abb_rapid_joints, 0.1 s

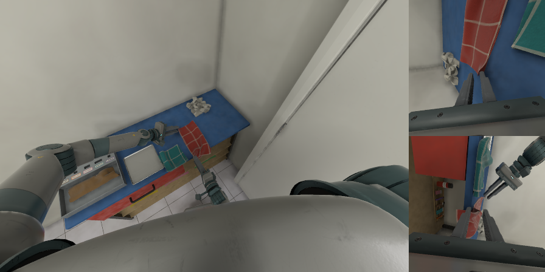R joints -25 -7 -12 91 -30 12 107, 454 -34 806, 94 28 -19, 19 5 98, 32. L joints 54 28 -102 70 -40 0 -155, 693 55 814, 48 -65 -59, -48 37 -80, 18. Torso joints 897. Base. Head -12 58. Camera 122 -13 1608, 51 -11 -85, -21 -98 0
T_ROB_R: MoveAbsJ [-25.1,-7.1,-12.1,90.7,-30.4,11.9,107.3], vmax, fine, tool0;
T_ROB_R: g_MoveTo 31.9;
T_ROB_L: MoveAbsJ [54.4,28.3,-102.4,70.2,-40.0,-0.4,-154.8], vmax, fine, tool0;
T_ROB_L: g_MoveTo 17.6;
Set_torso [897.4];
Set_base [0.0,0.0,0.0];
Set_head [-12.0,58.1];

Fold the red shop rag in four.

T_ROB_R: MoveAbsJ [-27.5,-7.4,-10.1,89.5,-29.7,18.0,105.9], vmax, fine, tool0;
T_ROB_R: g_MoveTo 34.9;
T_ROB_L: MoveAbsJ [56.5,31.0,-105.1,74.8,-39.2,-2.3,-153.9], vmax, fine, tool0;
